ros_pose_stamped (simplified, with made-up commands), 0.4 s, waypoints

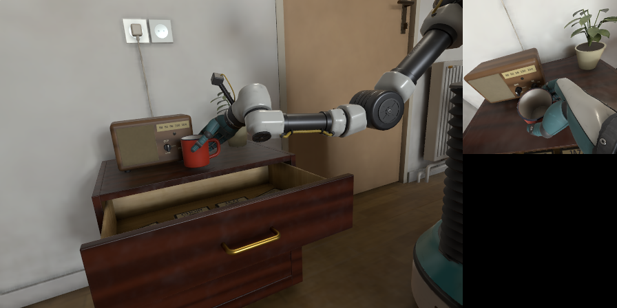R 806 -378 197, 76 -15 -63, -19 -98 1, 69, tips 16 6 124, 21 91 125, 4 91 125, -13 87 122, -28 90 109. Camera 868 351 337, -21 -95 -24, -97 24 -9
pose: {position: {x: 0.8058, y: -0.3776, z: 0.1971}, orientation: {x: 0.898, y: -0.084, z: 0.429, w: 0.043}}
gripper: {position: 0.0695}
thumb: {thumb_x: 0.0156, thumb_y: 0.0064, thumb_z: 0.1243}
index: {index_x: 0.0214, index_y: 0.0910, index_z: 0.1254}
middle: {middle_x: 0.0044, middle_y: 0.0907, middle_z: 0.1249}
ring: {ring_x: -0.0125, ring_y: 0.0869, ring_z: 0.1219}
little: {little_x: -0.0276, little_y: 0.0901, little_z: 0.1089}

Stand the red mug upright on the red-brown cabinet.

pose: {position: {x: 0.8055, y: -0.3775, z: 0.1877}, orientation: {x: 0.898, y: -0.086, z: 0.429, w: 0.042}}
gripper: {position: 0.0545}
thumb: {thumb_x: 0.0125, thumb_y: 0.0364, thumb_z: 0.1199}
index: {index_x: 0.0207, index_y: 0.0772, index_z: 0.1259}
middle: {middle_x: 0.0047, middle_y: 0.0837, middle_z: 0.1246}
ring: {ring_x: -0.0124, ring_y: 0.0840, ring_z: 0.1219}
little: {little_x: -0.0273, little_y: 0.0908, little_z: 0.1083}
